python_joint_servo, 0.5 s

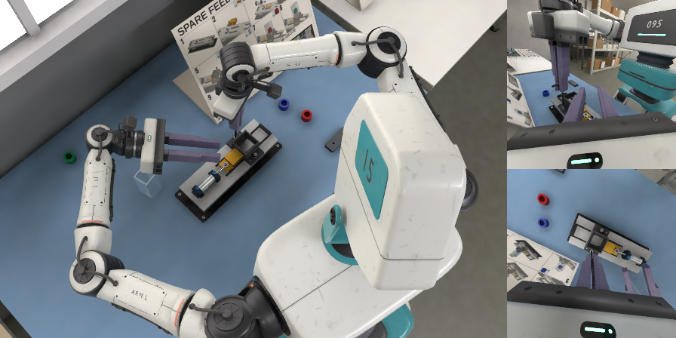R joints 99 14 -89 84 -81 94 -141, 471 -19 144, 0 0 -100, -52 86 0, 4. L joints 64 37 -68 70 -31 92 -77, 424 67 166, -52 -84 -17, -84 47 25, 30. Torso joints 305. Base. Camera 0 277 1197, 30 -24 -92, -53 -85 4
right.servo_j([1.734, 0.239, -1.556, 1.464, -1.420, 1.636, -2.455])
right.gripper.move(0.004)
left.servo_j([1.125, 0.644, -1.180, 1.220, -0.544, 1.612, -1.341])
left.gripper.move(0.030)
torso.move(0.305)
base.move(0.000, 0.000, 0.000)

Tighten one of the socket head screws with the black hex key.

right.servo_j([1.747, 0.238, -1.576, 1.464, -1.408, 1.622, -1.851])
right.gripper.move(0.000)
left.servo_j([1.126, 0.644, -1.180, 1.219, -0.544, 1.612, -1.341])
